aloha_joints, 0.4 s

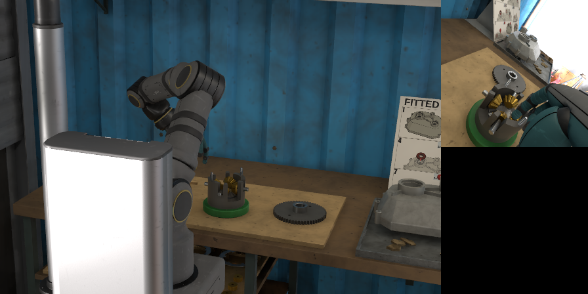R joints 14 39 59 91 113 -97 -31, 492 95 141, 20 -5 -98, 0 -100 5, 33, tips 12 8 105, 13 70 105, 6 37 62. Torso joints 535. Base. Camera -1179 -529 760, 90 30 -31, 32 -95 2
[0.245, 0.680, 1.024, 1.594, 1.978, -1.686, -0.541, 0.41, 0.012, 0.008, 0.105, 0.013, 0.070, 0.105, 0.006, 0.037, 0.062, 0.535, 0.000, 0.000, 0.000]

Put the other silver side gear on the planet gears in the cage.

[-0.072, 0.759, 0.949, 1.695, 1.795, -1.654, 0.062, 0.41, 0.012, 0.008, 0.105, 0.013, 0.071, 0.105, 0.006, 0.037, 0.061, 0.535, 0.000, 0.000, 0.000]
